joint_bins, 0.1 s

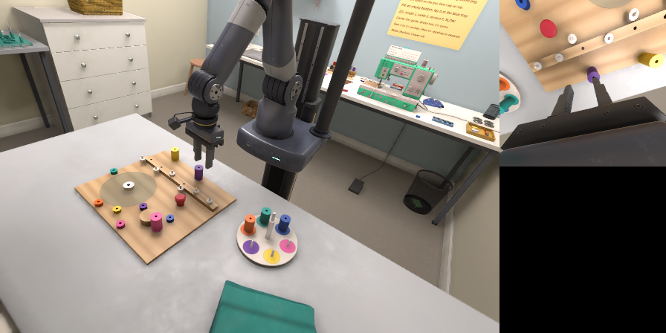R joints 9 30 111 0 39 -1, 402 -53 94, 0 0 -100, -15 -99 0, 40. Torso joints 512. Base. Camera 889 354 546, -72 -37 -58, -54 83 14

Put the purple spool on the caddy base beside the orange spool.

132 130 129 128 124 127 92 128 128 128 128
